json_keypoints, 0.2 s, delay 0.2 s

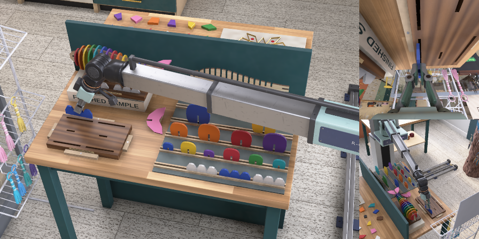R 1148 -195 71, 46 0 -89, 1 100 0, 5. Base. Camera 416 1062 1384, 20 -68 -70, -97 -25 -4
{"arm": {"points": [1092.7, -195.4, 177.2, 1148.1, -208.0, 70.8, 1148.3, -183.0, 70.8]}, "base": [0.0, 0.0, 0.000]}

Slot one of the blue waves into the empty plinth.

{"arm": {"points": [1092.5, -194.7, 169.5, 1148.1, -204.7, 63.2, 1148.2, -184.7, 63.2]}, "base": [0.0, 0.2, 0.000]}
